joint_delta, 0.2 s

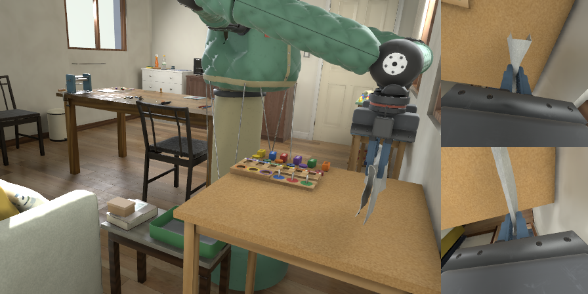R joints 93 39 -113 73 -82 71 -91, 948 -349 940, 0 0 -100, 84 54 0, 10. L joints 77 1 -85 65 75 -88 6, 865 -218 940, 0 0 -100, 84 54 0, 9. Torso joints 758. Base. Camera 1332 -922 1151, -84 47 -28, 48 88 5

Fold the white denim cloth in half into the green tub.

R500500500500500500500496 L500500500500500500500496 B500500500
